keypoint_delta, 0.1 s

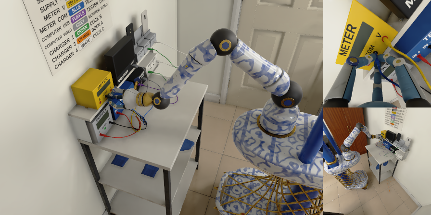R -259 743 894, -90 22 37, 21 98 -7, 3, tips 0 -11 146, 7 6 146, -7 6 146. Base. Camera 1749, -3 67 74, 100 4 0

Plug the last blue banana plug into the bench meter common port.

R491501504495476501506524498t500525484i471481474m529481474
